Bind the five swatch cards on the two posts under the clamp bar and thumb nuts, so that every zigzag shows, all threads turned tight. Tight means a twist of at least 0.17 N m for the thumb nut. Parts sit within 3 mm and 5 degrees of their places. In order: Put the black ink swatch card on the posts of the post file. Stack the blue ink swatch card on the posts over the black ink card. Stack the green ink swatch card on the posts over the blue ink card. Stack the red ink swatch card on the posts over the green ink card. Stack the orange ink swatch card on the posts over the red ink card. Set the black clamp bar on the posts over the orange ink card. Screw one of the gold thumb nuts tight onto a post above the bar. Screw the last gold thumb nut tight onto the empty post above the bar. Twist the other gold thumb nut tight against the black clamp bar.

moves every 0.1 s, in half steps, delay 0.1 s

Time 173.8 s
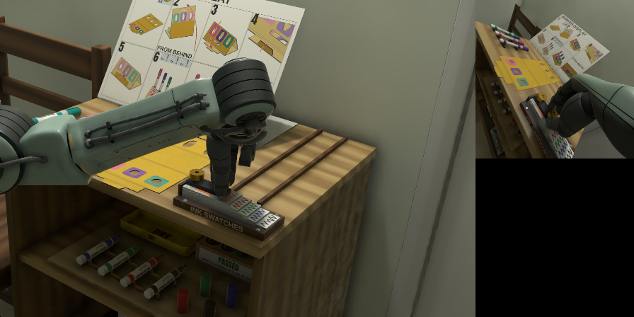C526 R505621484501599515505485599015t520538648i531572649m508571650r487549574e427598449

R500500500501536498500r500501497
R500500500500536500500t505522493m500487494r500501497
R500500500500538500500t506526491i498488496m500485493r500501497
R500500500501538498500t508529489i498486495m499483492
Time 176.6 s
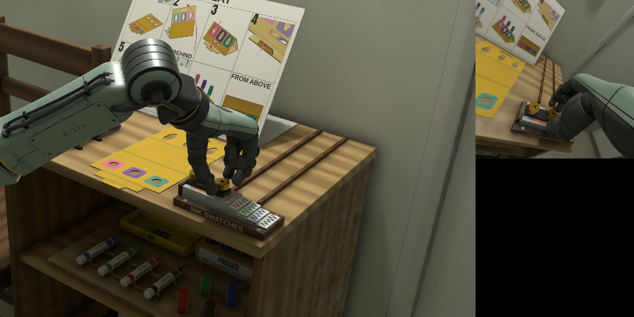C526 R504620484512599510570484569032t517530648i532582649m508580649r487550572e403606451

R503500499500464500500i500499500r500499504
R501500498499464502500t501502500m500498500
R501500498499464502500
R502500501500464500500r500500501
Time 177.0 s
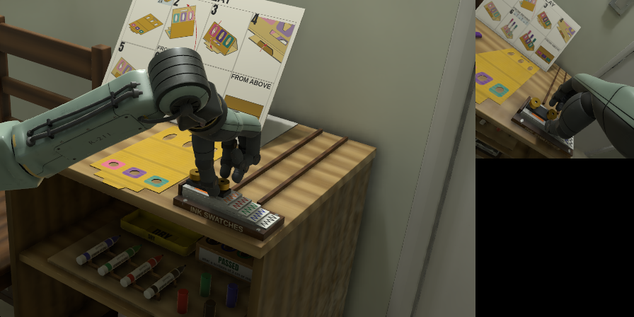C526 R504620484508599513548484586033t519530649i531582650m508583650r487548579e411604450

R502500501500464500500
R501500498499464502500
R501500498499464502500
R502502501502464501500
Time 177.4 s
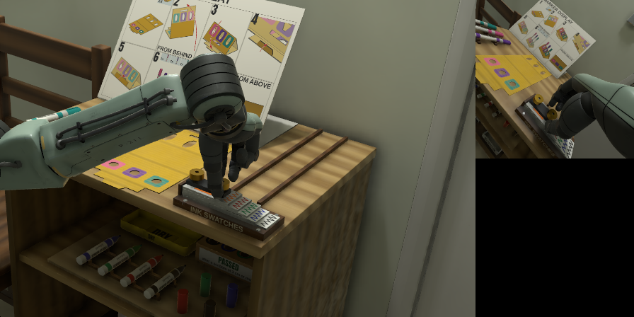C526 R505620484504599515523484596032t519531648i531581650m508582650r487548580e421600449

R502504501502466501500
R500504500500480500500
hold
hold
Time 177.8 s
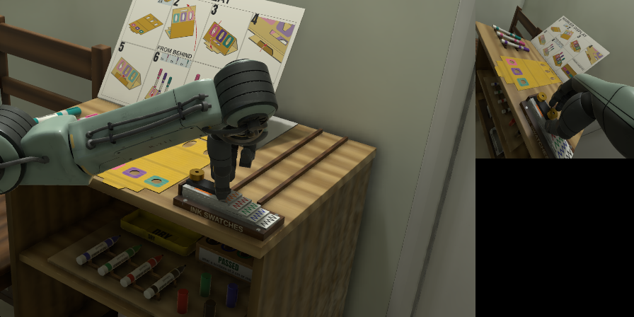C526 R505621484501599516500484599032t519531648i531581650m508582650r487548580e428597449

hold
Rt500501500m500499500
Rt500504500i500496500m500496500
R500498500m500496500
R500498500t500504500i500496500m500496500
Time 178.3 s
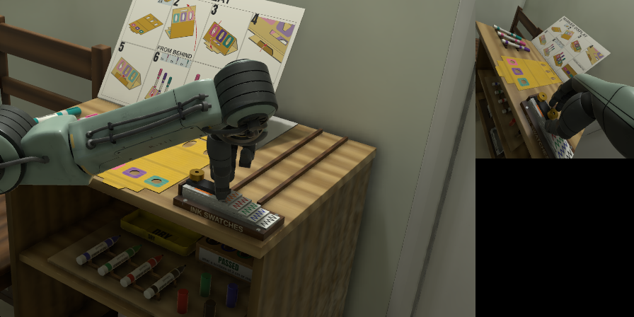C526 R505621484501599516500484599030t519532649i531581650m508580650r487548580e428597449

Rt500498500i500496500m500496500
Ri500496500m500496500
Ri500496500m500495500
Rt500499500i500496500m500495500
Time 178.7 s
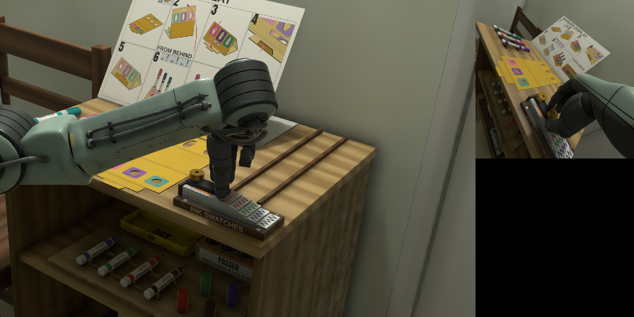C526 R505620484501599516500484599024t520532649i531575650m508575650r487548580e428597449

Ri500496500m500498500
Rt500504499i499499499m500499499
Rt501515497i499495498m500494497r500501498
Rt502526493i498490496m499489495r500500496
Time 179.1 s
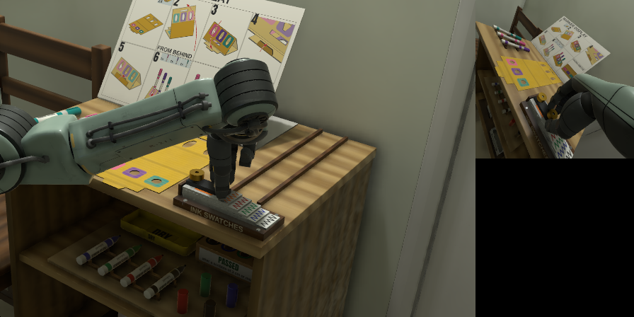C526 R505620484501599516500484599021t520533648i531573650m508573650r487548580e428597449

Rt503531489i498485495m499485493
Rr500500496
Rt503530489i497484495m499483493r500500497
Ri497484494r500500497
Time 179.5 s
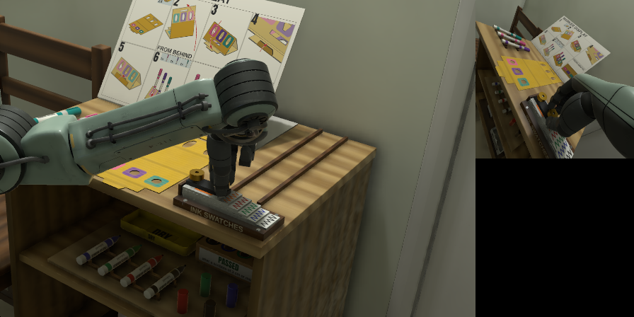C526 R505620484501599516500484599014t520538648i531571649m508572649r487549575e428597449

R500500500500502500500r500500497
R500500500500514500500r500501497
R500500500500530500500
R500500500500536500500r500501497
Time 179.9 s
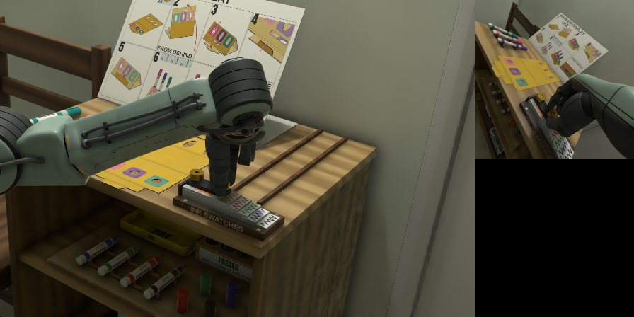C526 R505620484502599515508485598014t520538648i532570649m507571650r487549571e427598449

R500500500500536500500
R500500500500538500500
R500500500501538498500i496486495m499483491r500502498
R500500500501538498500
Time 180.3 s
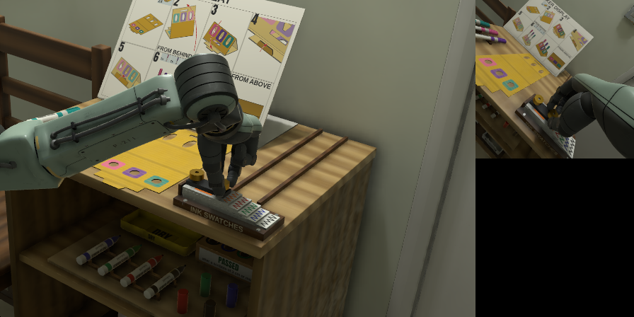C526 R504620484506599514535485593013t515538648i532569649m508572650r487550569e418602449

R500500500500538500500t510529489
R499498502500536500500
R499498502501536498500i496484493
R499500502501538498500
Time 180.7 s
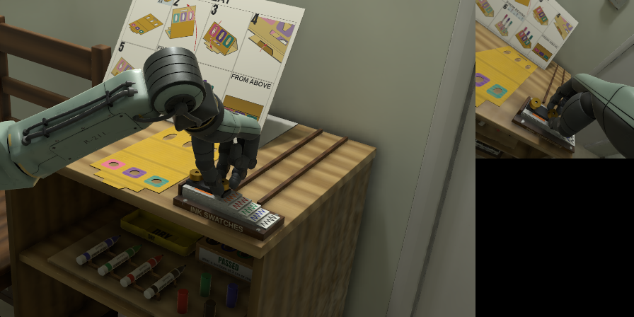C526 R504620484509599512559485579012t514539647i532570650m506570649r487552567e408604451

R499500502500538500500t513529488
R499498502500536500500
R499500502500536500500
R499500502500538500500t514529489
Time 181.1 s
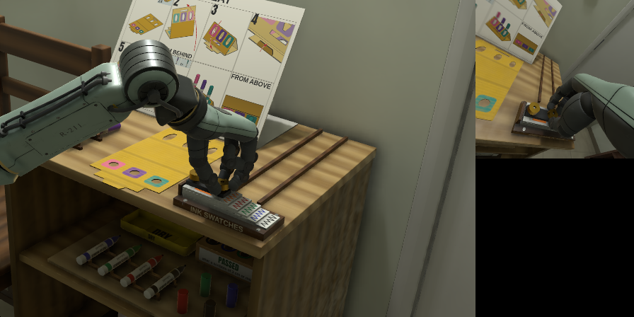C526 R504621484512599509578485560012t514539647i533570649m506570649r487552567e400606452

R499498502501536498500
R499498502501522498500
Rt515529488i495484493
hold
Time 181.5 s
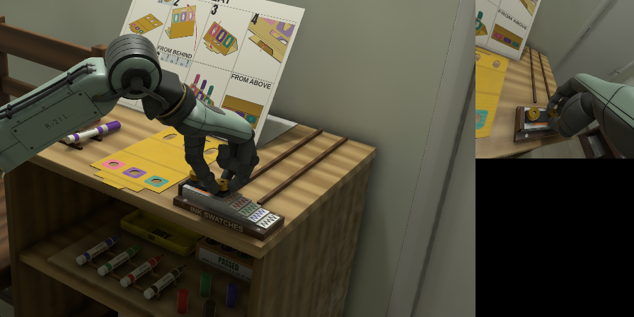C526 R504620484514599507589484544012t514539647i533570649m506570649r487552567e395607452

Rt516529489i495483493
hold
R500498500500502500500
Rt508515496i497491497m501492497
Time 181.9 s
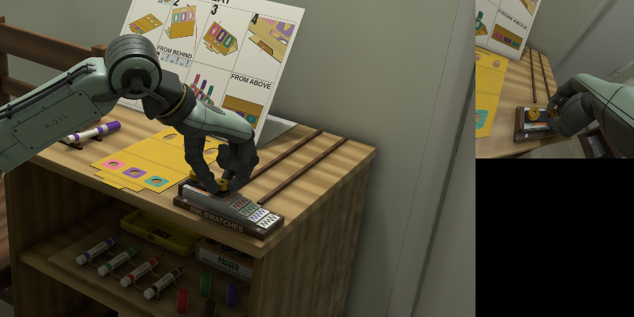C526 R504620484514599507588484544012t515539647i532570649m506570649r487552567e395607452

Rt499500500i500499500m500501500
R500496500t499500500i500501500
R499496502t500500499
R500496500500492500500t501500499i500501499m500500499
